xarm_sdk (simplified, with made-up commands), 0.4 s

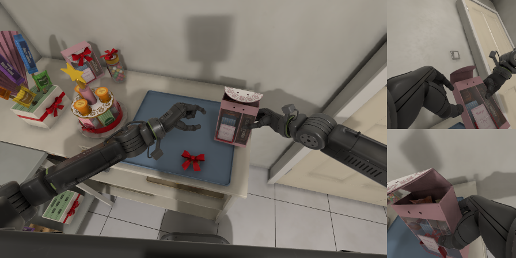R 492 -147 138, 4 86 -51, 93 -23 -30, 42, tips 13 10 105, 18 65 105, 4 66 105, -10 66 102, -23 60 91. L 456 2 189, 24 -83 -50, -61 28 -74, 21, tips 13 -16 104, 13 -61 105, 5 -37 63, -8 -34 56, -18 -33 50. Base. Head 3 56. Camera 124 3 630, 56 3 -83, 6 -100 0
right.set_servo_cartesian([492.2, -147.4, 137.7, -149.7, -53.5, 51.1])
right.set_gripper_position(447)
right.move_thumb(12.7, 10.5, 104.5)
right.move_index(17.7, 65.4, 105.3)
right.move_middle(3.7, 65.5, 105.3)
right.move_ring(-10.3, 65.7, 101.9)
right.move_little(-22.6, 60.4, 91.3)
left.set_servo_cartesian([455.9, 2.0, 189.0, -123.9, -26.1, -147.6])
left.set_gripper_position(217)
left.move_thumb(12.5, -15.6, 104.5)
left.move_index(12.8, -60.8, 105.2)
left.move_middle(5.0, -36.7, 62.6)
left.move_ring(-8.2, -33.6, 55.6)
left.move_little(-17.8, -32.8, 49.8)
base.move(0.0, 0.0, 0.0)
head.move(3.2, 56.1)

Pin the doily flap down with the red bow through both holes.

right.set_servo_cartesian([492.1, -147.4, 138.2, -149.5, -53.6, 50.9])
right.set_gripper_position(289)
right.move_thumb(14.1, 41.5, 96.6)
right.move_index(17.2, 47.4, 101.2)
right.move_middle(3.9, 54.9, 102.5)
right.move_ring(-10.1, 62.0, 101.4)
right.move_little(-21.4, 59.9, 91.3)
left.set_servo_cartesian([443.8, 13.2, 153.2, -145.2, -31.2, -133.2])
left.set_gripper_position(105)
left.move_thumb(12.9, -24.4, 103.5)
left.move_index(13.3, -51.7, 103.8)
left.move_middle(5.0, -36.7, 60.3)
left.move_ring(-8.2, -33.8, 53.6)
left.move_little(-18.0, -32.8, 48.5)
base.move(-0.2, 0.2, 0.0)
